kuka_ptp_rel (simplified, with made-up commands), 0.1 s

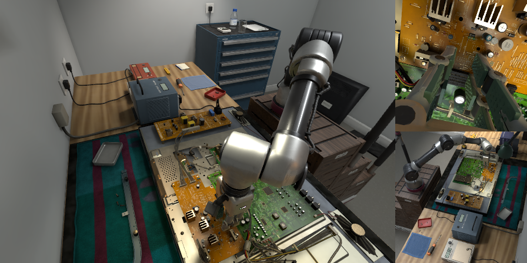R joints -39 55 58 0 67 40, 871 333 899, 0 0 -100, 0 -100 0, 24. Camera 1069 546 1430, -32 -70 -64, -92 40 3

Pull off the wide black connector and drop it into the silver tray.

PTP_REL {A1 -0.01, A2 -0.08, A3 -0.09, A4 0.00, A5 0.17, A6 0.01}
GRIP(10.2)
